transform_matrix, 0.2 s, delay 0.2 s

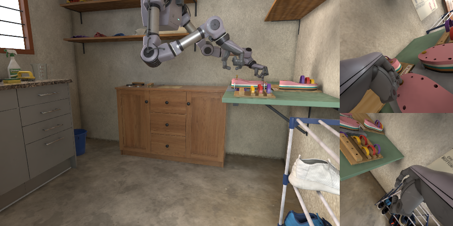R 441 -300 1016, 0 0 -100, 94 34 0, 12, tips 15 27 108, 23 65 110, 5 44 74, -11 40 66, -27 38 59. L 645 386 933, 27 -23 -93, -81 47 -35, 0, tips 21 -43 80, 20 -42 123, 5 -44 74, -11 -40 67, -27 -38 60. Base. Camera 461 -1401 1049, -28 94 -22, 96 29 0
right matrix: -0.340 0.941 0.000 0.441 0.941 0.340 0.000 -0.300 0.000 0.000 -1.000 1.016; gripper: 0.012; thumb: 0.015 0.027 0.108; index: 0.023 0.065 0.110; middle: 0.005 0.044 0.074; ring: -0.011 0.040 0.066; little: -0.027 0.038 0.059
left matrix: -0.519 -0.810 0.273 0.645 -0.853 0.468 -0.232 0.386 0.061 -0.353 -0.934 0.933; gripper: 0.000; thumb: 0.021 -0.043 0.080; index: 0.020 -0.042 0.123; middle: 0.005 -0.044 0.074; ring: -0.011 -0.040 0.067; little: -0.027 -0.038 0.060
base: 0.000 0.000 0.000

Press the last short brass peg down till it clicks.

right matrix: -0.341 0.940 -0.001 0.440 0.940 0.341 0.001 -0.300 0.001 0.000 -1.000 1.016; little: -0.027 0.037 0.059
left matrix: -0.517 -0.815 0.262 0.642 -0.854 0.470 -0.223 0.388 0.059 -0.338 -0.939 0.920; thumb: 0.021 -0.044 0.081; index: 0.020 -0.046 0.124; little: -0.027 -0.037 0.060
